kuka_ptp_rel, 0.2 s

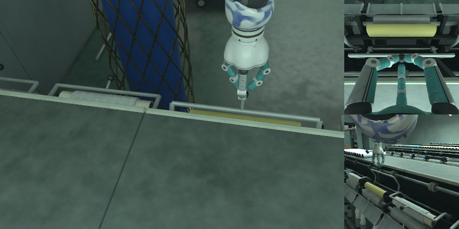R joints -43 32 -11 1 2 -34 5, 543 530 1221, 0 0 -100, 50 87 0, 16, tips 0 -15 146, 13 8 146, -15 8 146. Torso joints 777. Camera 1059 565 1767, -59 -25 -77, -25 96 -12

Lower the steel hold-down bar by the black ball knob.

PTP_REL {A1 -0.02, A2 -0.15, A3 0.00, A4 -0.16, A5 -0.18, A6 0.35, A7 -0.03}
GRIP(13.3)
SET_thumb({thumb_x 0.0, thumb_y -2.1, thumb_z 1.7})
SET_index({index_x 1.7, index_y 0.9, index_z 1.6})
SET_middle({middle_x -1.6, middle_y 1.2, middle_z 1.8})
SET_torso({t1 8.5})
